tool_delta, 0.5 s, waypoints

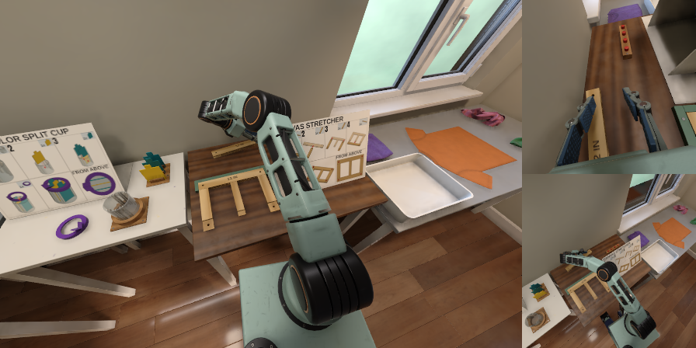R -23 560 707, 65 69 32, 45 0 -89, 60. Base. Camera 643, 0 77 64, 100 0 0

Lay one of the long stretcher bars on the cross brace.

R501482518499500502500 B500501500
